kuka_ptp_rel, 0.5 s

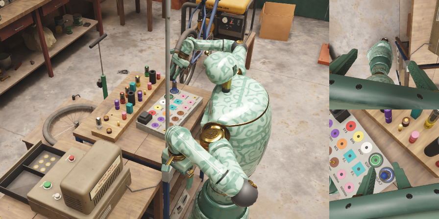R joints 72 92 -67 104 -88 74 -65, 439 -433 168, 35 43 -84, 77 -64 0, 38. L joints 84 126 -37 131 -118 153 -163, 151 452 334, 0 -1 -100, 90 -43 1, 110. Torso joints 346. Base. Camera -83 1302 1390, 24 -73 -64, -95 -31 0

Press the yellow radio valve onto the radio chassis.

R: PTP_REL {A1 7.84, A2 -15.38, A3 -3.02, A4 -12.60, A5 -15.18, A6 -0.51, A7 23.33}
R: GRIP(40.6)
L: PTP_REL {A1 0.29, A2 0.11, A3 -0.38, A4 0.14, A5 -0.04, A6 -0.11, A7 -0.02}
SET_torso({t1 1.0})
